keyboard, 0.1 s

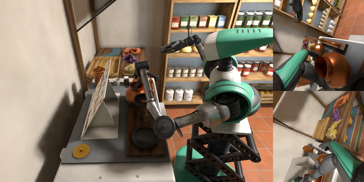R 218 427 1210, -80 11 -58, -50 40 77, 96, tips 15 -12 123, 21 106 124, 4 106 125, -13 107 122, -28 104 102. L 3 564 925, -39 91 16, -39 0 -92, 96, tips 15 12 123, 24 -105 124, 6 -106 125, -10 -40 66, -22 -39 60. Base. Camera 1564, 0 55 83, 100 0 0

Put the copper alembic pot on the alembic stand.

L> a1 f5
